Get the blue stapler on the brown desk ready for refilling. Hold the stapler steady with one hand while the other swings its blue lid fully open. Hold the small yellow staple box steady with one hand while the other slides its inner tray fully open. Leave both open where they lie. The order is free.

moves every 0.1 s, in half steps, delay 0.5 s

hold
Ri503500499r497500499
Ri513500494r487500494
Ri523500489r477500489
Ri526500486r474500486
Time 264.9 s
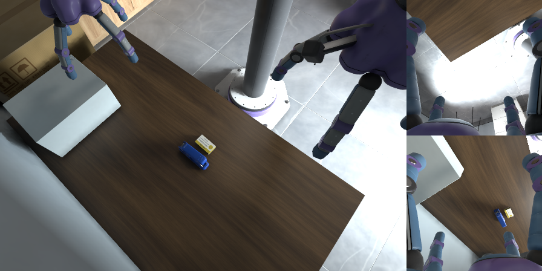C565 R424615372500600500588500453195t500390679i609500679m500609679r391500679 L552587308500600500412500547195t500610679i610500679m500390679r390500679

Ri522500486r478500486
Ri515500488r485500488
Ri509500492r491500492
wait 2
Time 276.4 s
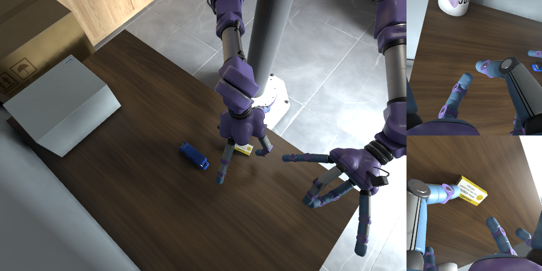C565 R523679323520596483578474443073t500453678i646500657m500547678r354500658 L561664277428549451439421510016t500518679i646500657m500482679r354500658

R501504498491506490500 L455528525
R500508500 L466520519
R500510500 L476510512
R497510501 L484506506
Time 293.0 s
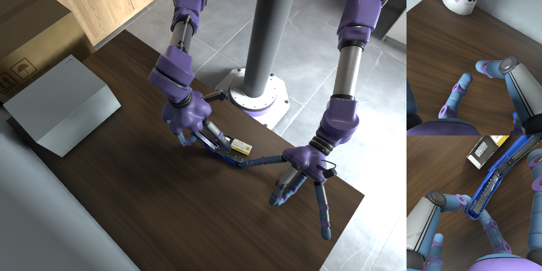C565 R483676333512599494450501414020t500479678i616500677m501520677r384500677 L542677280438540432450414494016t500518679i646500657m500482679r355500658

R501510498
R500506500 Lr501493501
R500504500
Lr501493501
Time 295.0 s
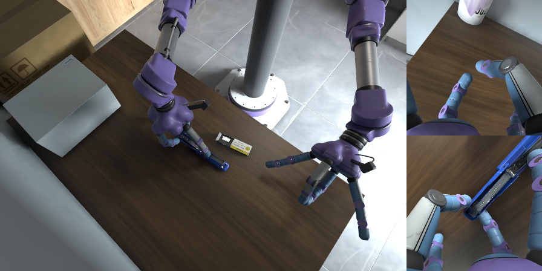C565 R466685337510599492435500424021t500479678i616500677m501520677r384500677 L564665280440540431447415496016t500518679i646500657m500482679r357499660

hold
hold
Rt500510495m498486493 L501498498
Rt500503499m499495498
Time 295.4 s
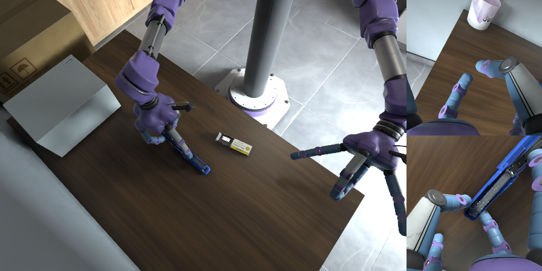C565 R456685338509599491428500431021t500479678i616500677m501520677r384500677 L579657281440540431447415497016t500518679i646500657m500482679r354500657

Rt500499500m500501500
Rt500497500m500503500
Rt500495499m500505499
Rt500491500i515500492m500509500r485500492
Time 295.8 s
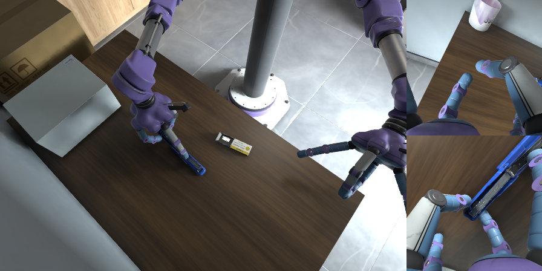C565 R455685338508599491426500432021t500479678i616500677m501520677r384500677 L580656281440540431448415497016t500518679i646500657m500482679r354500657

Ri517500491m499508501r480500489
Rt500495501i517500490r480500488
R500496500t500495501i513500491m499507501r484500489
R500484500i510500492r488500491
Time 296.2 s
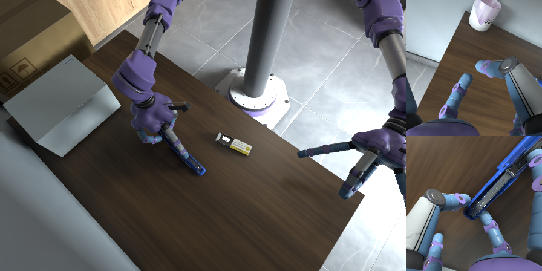C565 R455685338508599491426500432027t500476678i616500677m501523678r384500677 L580656281440540431448415497016t500518679i646500657m500482679r354500657

R503472499t500496500i510500492r492500493
R510470498500498500500i508500493r496500496
R523474497502496501500t500499500r498500498
R551478491504492502500r497500497
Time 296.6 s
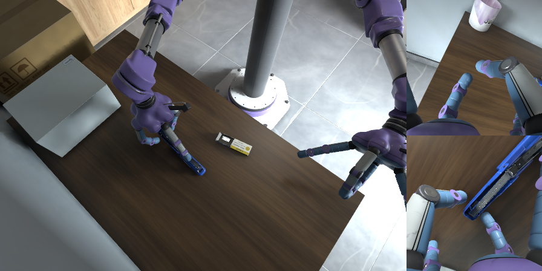C565 R455685338508599491426500432044t500468678i635500667m500532678r363500665 L580656281440540431448415497016t500518679i646500657m500482679r354500657

R575482486503488503500i503500497r497500497
R592488482503486503500r495500496
R598494484505486504500
R600498483505486504500r495500496
